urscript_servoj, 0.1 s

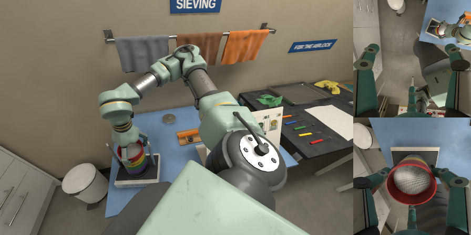R joints 101 46 -106 131 -121 92 48, 391 -189 1008, 6 2 -100, -99 -14 -7, 94, tips 0 -57 147, 47 26 147, -47 26 147. L joints 146 -3 -134 32 -99 163 -134, 478 69 1460, 0 0 -100, 0 -100 0, 142, tips 0 82 147, 71 -41 147, -71 -41 147. Torso joints 431. Base. Head -54 44. Camera 75 -68 1470, 42 -58 -70, -81 -59 0
servoj([1.7596, 0.8091, -1.8492, 2.2857, -2.1127, 1.6126, 0.8453]) # right
rq_move(87) # right
set_thumb([0.000, -0.057, 0.147]) # right
set_index([0.047, 0.026, 0.147]) # right
set_middle([-0.047, 0.026, 0.147]) # right
servoj([2.5426, -0.0589, -2.3373, 0.5606, -1.7246, 2.8519, -2.3459]) # left
rq_move(0) # left
set_thumb([0.000, 0.082, 0.147]) # left
set_index([0.071, -0.041, 0.147]) # left
set_middle([-0.071, -0.041, 0.147]) # left
set_torso([0.431])
set_base([0.000, 0.000, 0.0000])
set_head([-0.9417, 0.7678])

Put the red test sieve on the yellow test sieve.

servoj([1.7459, 0.8063, -1.8543, 2.2843, -2.1267, 1.6050, 0.8528]) # right
rq_move(114) # right
set_thumb([0.000, -0.047, 0.146]) # right
set_index([0.030, 0.017, 0.145]) # right
set_middle([-0.030, 0.017, 0.145]) # right
set_base([0.000, 0.000, 0.0006])
set_head([-0.9389, 0.7667])
